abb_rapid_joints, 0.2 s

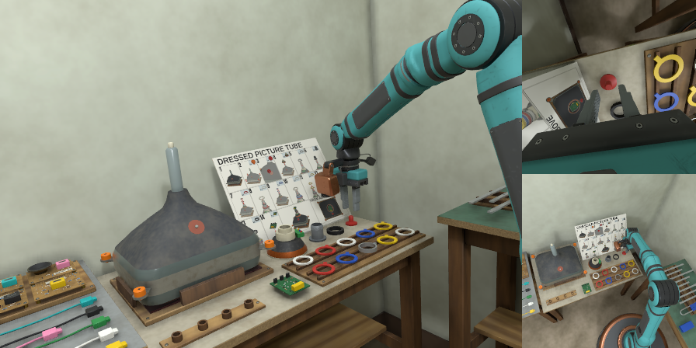R joints 7 14 103 0 62 -106, 756 -89 55, 0 1 -100, -99 -15 0, 34. Camera -206 680 433, 88 -43 -20, -45 -89 -10
MoveAbsJ [7.4,14.5,103.4,0.4,62.1,-106.0], vmax, fine, tool0;
g_MoveTo 34.3;

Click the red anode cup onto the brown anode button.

MoveAbsJ [7.3,14.6,103.5,0.2,61.8,-105.9], vmax, fine, tool0;
